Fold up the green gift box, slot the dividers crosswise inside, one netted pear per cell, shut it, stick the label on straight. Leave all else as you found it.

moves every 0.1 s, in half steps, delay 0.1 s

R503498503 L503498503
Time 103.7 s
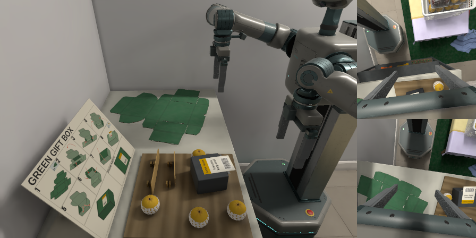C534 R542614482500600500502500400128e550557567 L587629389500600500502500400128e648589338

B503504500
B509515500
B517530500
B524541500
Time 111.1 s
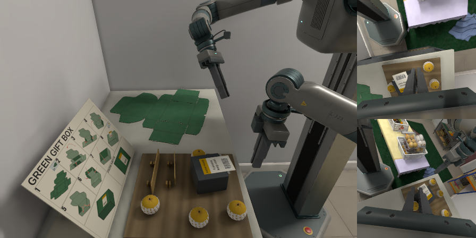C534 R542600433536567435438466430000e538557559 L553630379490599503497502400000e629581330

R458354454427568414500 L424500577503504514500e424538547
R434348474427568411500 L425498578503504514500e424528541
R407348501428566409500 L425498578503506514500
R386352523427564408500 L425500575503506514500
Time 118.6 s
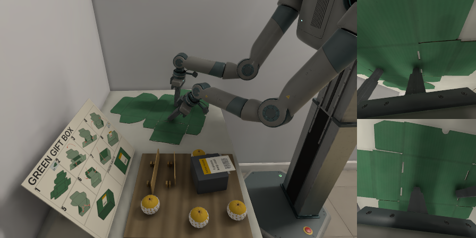C534 R493673537489599496474494404000e584611520 L485671501443576531472518406000e586612422

R509480519503500494500 L480488457488498495500
R499470554510500493500 L450480430483498495500
R483470596517500494500 L417480404477498498500
R471480623522500493500 L401482401476498502500
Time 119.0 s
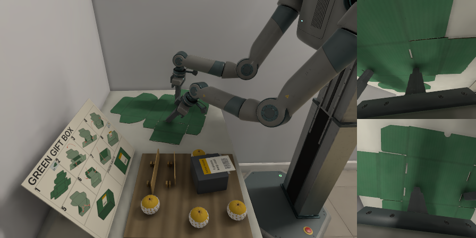C534 R493670543492600500474498404000e581610523 L479669493444579525473512404000e581609420

R469492640527498492500 L392492393473498502500
R468498647528498493500 L407504406476498502500
R468498647528498493500 L435518432482498502500
R474506623524498495500 L470526459
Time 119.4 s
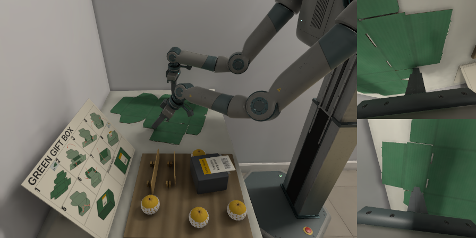C534 R488670566497599515475513404000e573606536 L463670478443581514474499403000e571602419

R485522581 L496518480
R497528535 L511510488e498498496
R506522503501500501500
R516508482499500501500 L517504488
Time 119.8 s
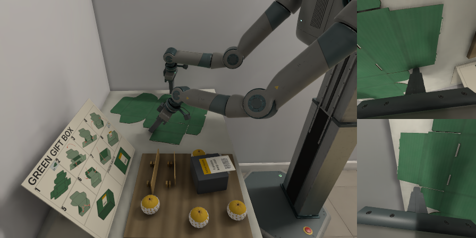C534 R486673576498598521476520405000e570603542 L462672476442581512474496403000e570601419

R530504473 L526504481
R548504463 L543504471
R565504454499502499500 L561504458
R578504444 L572506449498502496500
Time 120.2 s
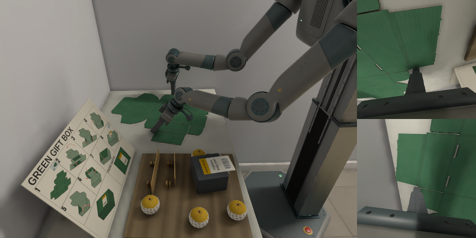C534 R491673572497598521475519405000e576608539 L466672473441580513474497403000e574604414

R587504438e564540448 L578506444498502496500
R583504440497502497500 L576506447
R573504448 L567508453500502497500
R555504461 L551508465
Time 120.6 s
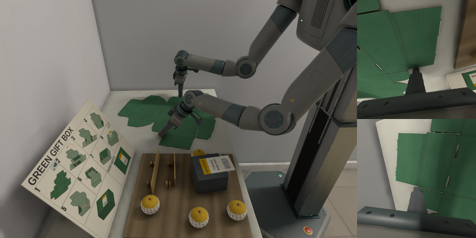C534 R502673564496598521474519405000e588614531 L477672465442580513474497404000e582609403

L533508479
R519504485
hold
hold
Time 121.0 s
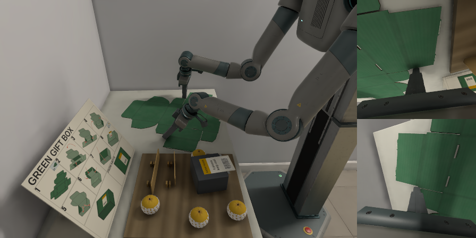C534 R506673562497598521474519405000e591615529 L480672463442580514473497404000e585610400

hold
R499498504498498509500 L508488521500500489500
R488490516495496520500 L505472551501502479500
R477482525488496525500 L506470590503502465500
R470476530482498519500 L506476617505504456500
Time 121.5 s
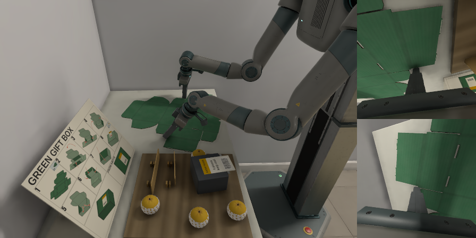C534 R505673563491598519474516405000e593617530 L480670466447584514473499404000e580608405

R477480522482500511500 L512492634506504449500
L516498639508504447500
L515500634508502450500
L518500622508502453500
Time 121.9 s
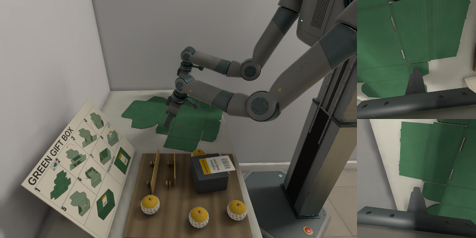C534 R501670566485598511474507404000e592616533 L481669487472594518472510404000e567598426

L518512590504502466500
L515528552
L511532521
L504522504501500499500
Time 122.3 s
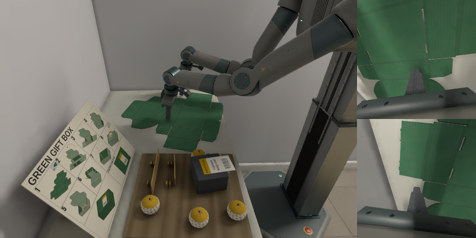C534 R501670566485598510474506404000e592616533 L483672501489597520474517405000e560588442

hold
hold
hold
hold
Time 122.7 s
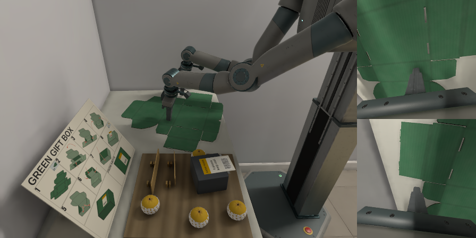C534 R501670566485598511474506404000e591616533 L483673501490597520474517405000e560587442

R497514497 L503512500
R495526493503500500500 L503514500
R492528482
R492516473
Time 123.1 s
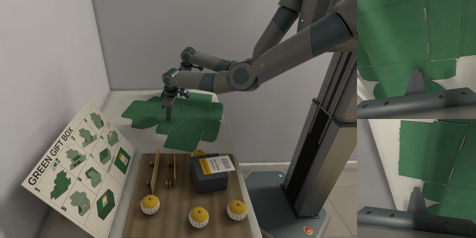C534 R501672566485598511474507404000e591616532 L483673501490597520474517405000e559587443

R493500478
R495488482
R495462485497500500500
R495438485494500503500
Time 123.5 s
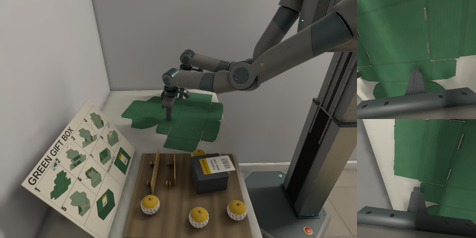C534 R500673563485598512473508404000e591616531 L483673501490597520474517405000e559587443

R500454500492500503500
R505488521
R507528528
R505548518497500500500
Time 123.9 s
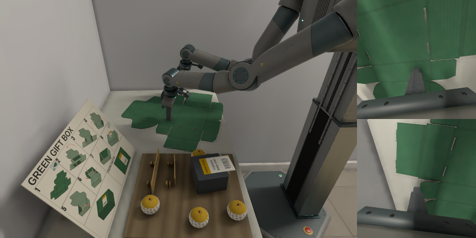C534 R500667564484598509473505404000e590616532 L483673501490597520474517405000e559587443

R498542493
R495522476
R493492472499500501500
R495468476496500502500
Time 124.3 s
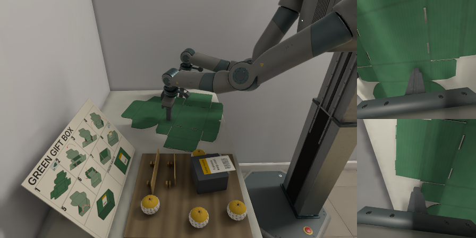C534 R500673563485598508474504404000e591616532 L483673501490597520474517405000e559587443

R493452472487500505500
R490444461480498506500
R486442444475500507500
R482444429471500508500
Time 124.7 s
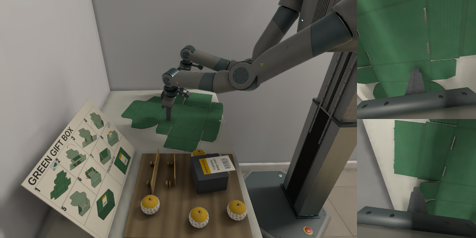C534 R499666561483598503473499404000e589615530 L483673501490598520473517405000e559587443

R477458410473500508500
R472480395478498507500
R472504395
R473526399
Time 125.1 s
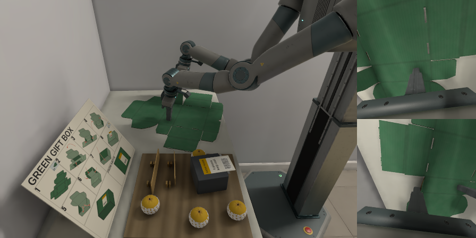C534 R496660547479597490474485405000e587613524 L483673501490597520474517405000e559587443

R478554412
R482570429e507502487
R490564455e507506507
R495546476 L501510499
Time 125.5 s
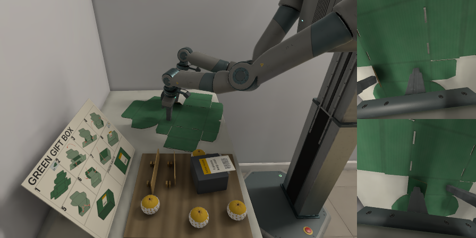C534 R492668534479597489474484405000e588613519 L483673501490597520473517405000e559587443

R500524492 L501492493497500503500
L498470482493498505500
L489466447487498505500
L476470408482500505500e488502442
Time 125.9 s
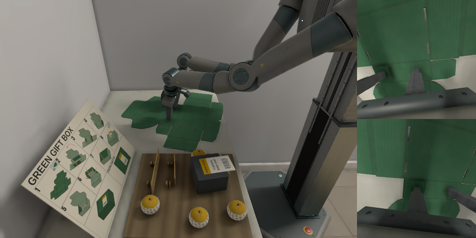C534 R491671532479597489474483405000e588613520 L483671500489598518474515405000e560588440

L470486377478500507500e482498434
L463496363476500505500
L465506358475500507500
L465512364478500507500
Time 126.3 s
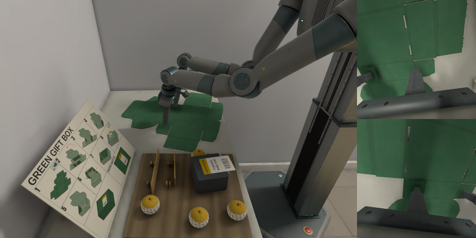C534 R491671532479597489474483405000e588613520 L478668482486599507474503404000e558588430

L475510401482500505500
hold
hold
L500500494
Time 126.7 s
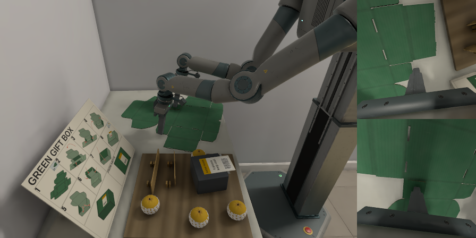C534 R491671532479597489474483405000e588613520 L474670467483599498474493404000e557588425

hold
hold
hold
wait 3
R501512499 L502514504501500501500
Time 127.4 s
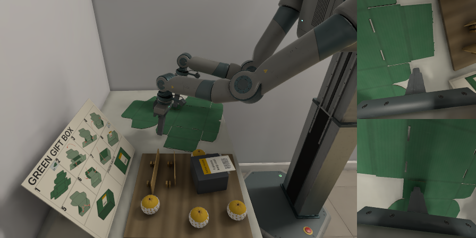C534 R491671532479597489474483405000e588613520 L474670467483599497474493404000e557588425

R501514499 L502526510
L506526520
L508514527
L507500522
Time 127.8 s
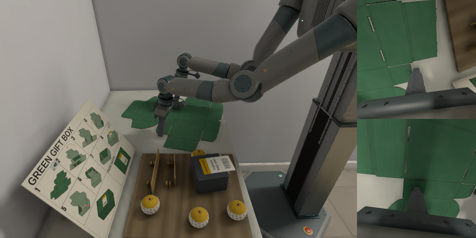C534 R491671532479597489474483405000e588613520 L475673469483598497474493404000e557588427

L505490518
L505462518504500498500
R500514497 L506440520507500498500
L502452504508500497500
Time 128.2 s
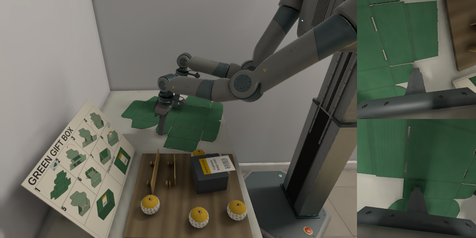C534 R491671532479597489474484405000e588613521 L475669470483598497474493404000e557588427

L496488483508500497500
L495528476507500498500
L496548483
L503544506
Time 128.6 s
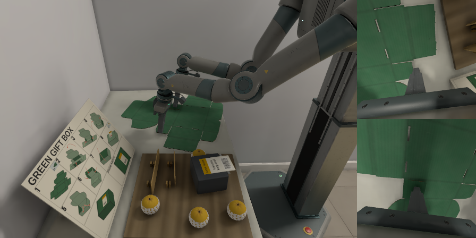C534 R491671532479597489474483405000e588613521 L474670468484599501474497404000e557589424

L508522524
L507492528503500500500
L508470524504500498500
L510452534511502497500
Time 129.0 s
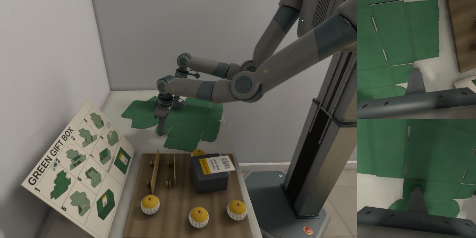C534 R491671532479597489474484405000e588613521 L475672469484599501474497403000e558589426

L513442542518502495500
L517440559527502492500
L523444576531500493500
L526460595528500493500
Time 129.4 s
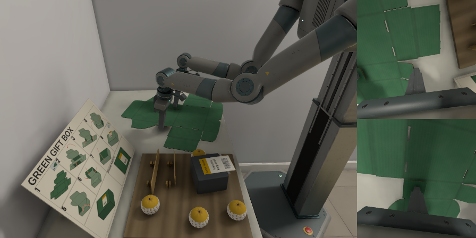C534 R491671532479597489474484405000e588613521 L476662475487598511474507404000e557589423

L531482608522500493500e503502535
L528504605e502496551
L528526599507500498500e503492565
L526554587
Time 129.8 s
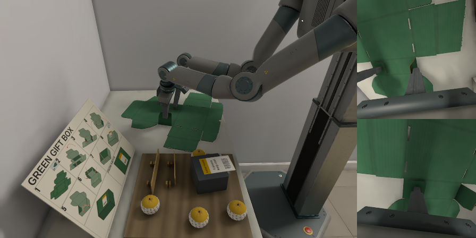C534 R491671532479597489474483405000e588613521 L481661492489597520474517405000e558589431

L520570570
L515564546
L508544524
L503522508
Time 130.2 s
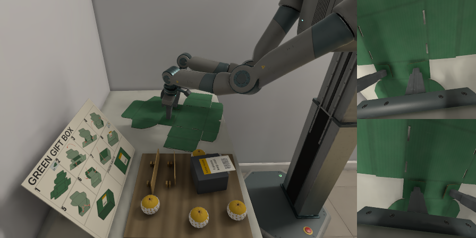C534 R491671532479597489474483405000e588613521 L484671501489597521474518405000e560588440

hold
L501510499
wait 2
R501472499500500503500 L501468499
R501430499 L503426500
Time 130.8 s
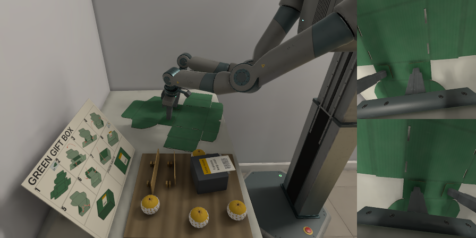C534 R491671532479597489474483405000e588613520 L484671501489597521474518405000e560588440

R508394497502500507500 L511394497
R524382498503502511500e515508498 L529392489500500500500
R561418496509502517500e567534524 L567434480500502497500
R595462498511504521500e617552535 L598480471500502494500
